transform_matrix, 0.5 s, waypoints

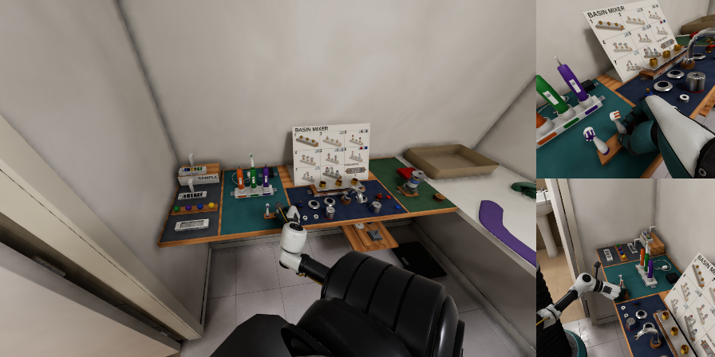R 385 -448 24, 77 0 -64, -1 -100 0, 0, tips 14 36 124, 18 57 125, 6 44 70, -10 40 61, -21 40 56. Base. Head -44 39. Camera 61 -64 636, 55 -54 -64, -69 -72 1
matrix: 0.638 -0.007 0.770 0.385 -0.005 -1.000 -0.005 -0.448 0.770 -0.001 -0.638 0.024; gripper: 0.000; thumb: 0.014 0.036 0.124; index: 0.018 0.057 0.125; middle: 0.006 0.044 0.070; ring: -0.010 0.040 0.061; little: -0.021 0.040 0.056
base: 0.000 0.000 0.000
head: -0.767 0.680

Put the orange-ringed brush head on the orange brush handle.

matrix: 0.638 -0.007 0.770 0.385 -0.004 -1.000 -0.005 -0.448 0.770 0.000 -0.638 0.024; thumb: 0.019 0.060 0.114; index: 0.020 0.034 0.115; middle: 0.006 0.044 0.065; ring: -0.010 0.041 0.057; little: -0.021 0.040 0.053
head: -0.765 0.680
